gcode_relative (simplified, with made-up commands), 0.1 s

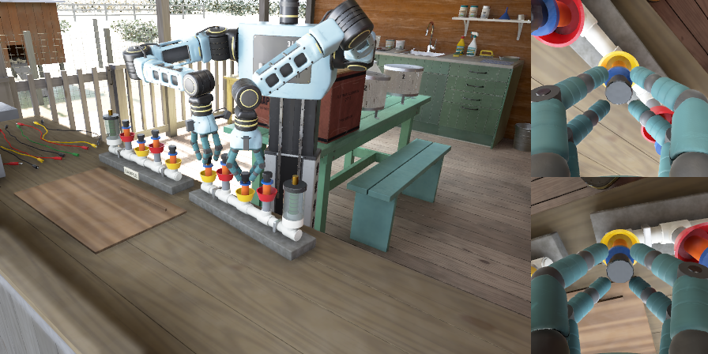R 377 -149 1029, -7 5 -100, 60 80 0, 18, tips 19 -17 131, 19 17 131, -19 17 131, -19 -17 131. L 460 4 1030, -8 -3 -100, -34 94 0, 18, tips 19 17 131, 19 -17 131, -19 -17 131, -19 17 131. Base. Camera 1413 355 1465, -88 -27 -40, -31 95 3

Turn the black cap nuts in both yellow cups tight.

T1 G91 G1 X0.1 Y0.3 Z0.2 A-0.1 B0.2 C-0.2 S10.2
T1 M100 (thumb) 0.0 2.6 0.0
T1 M100 (index) 0.0 -2.0 0.0
T1 M100 (middle) 0.0 -2.5 0.0
T1 M100 (ring) 0.0 2.6 0.0
T2 G91 G1 X-0.4 Y0.1 Z0.2 A0.0 B0.0 C-0.2 S10.1
T2 M100 (thumb) 0.0 -2.5 0.0
T2 M100 (index) 0.0 2.0 0.0
T2 M100 (middle) 0.0 2.5 0.0
T2 M100 (ring) 0.0 -2.6 0.0
